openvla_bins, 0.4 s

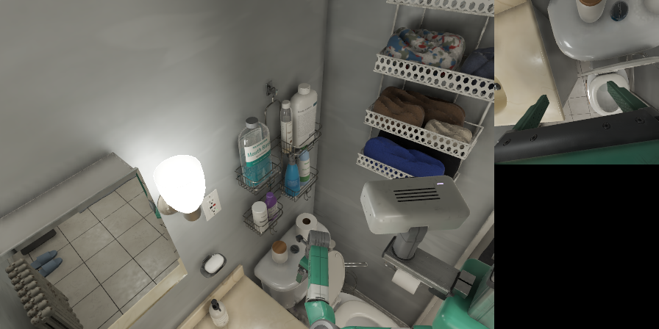R 255 451 1325, -6 73 68, 68 -47 57, 110. Camera 2235, -10 -73 -68

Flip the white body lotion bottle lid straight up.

126 114 114 128 128 128 255
